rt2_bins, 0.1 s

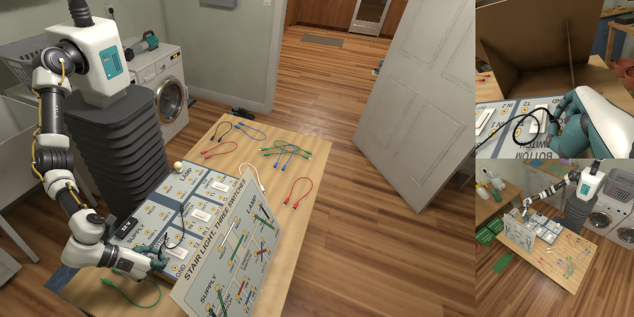R 556 -442 66, 17 71 -68, 97 -25 -2, 2, tips 18 34 107, 18 57 108, 7 45 63, -11 43 55, -22 42 50. Base. Camera 913 -711 830, -29 68 -67, 91 41 3

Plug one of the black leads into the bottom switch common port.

0 127 128 128 128 128 128 255 128 128 128 128 128 128 128 128 128 128 128 128 128 128 128 128 128 128
